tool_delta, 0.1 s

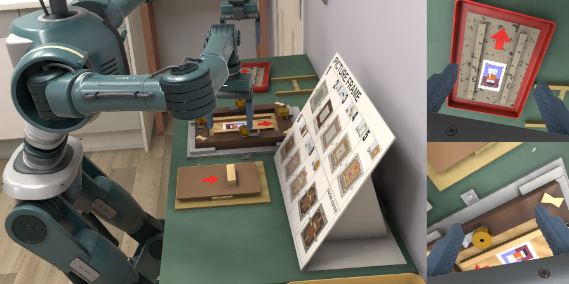R -6 581 1185, 0 100 0, -97 0 25, 85. L 47 540 1682, 1 100 0, 99 -1 -13, 91. Base. Camera 662, -4 47 88, 100 8 0

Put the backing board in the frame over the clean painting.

R538491501499500441500 L500500500500500500500 B500500500
